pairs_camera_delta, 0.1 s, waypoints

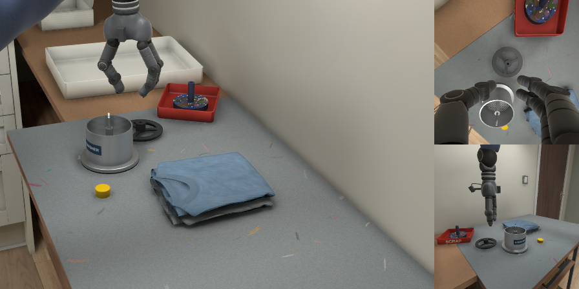R -199 -139 1571, 2 89 45, 98 7 -18, 40, tips 0 -32 176, 15 30 178, -15 31 178. Camera 776, 5 -88 -48

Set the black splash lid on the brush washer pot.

position x=+9 y=+45 z=+58 rotation rx=+0.5 ry=+3.3 rz=+1.6 grip=-1 thumb thumb_x=+0 thumb_y=+0 thumb_z=+0 index index_x=+0 index_y=+0 index_z=+0 middle middle_x=+0 middle_y=+0 middle_z=+0
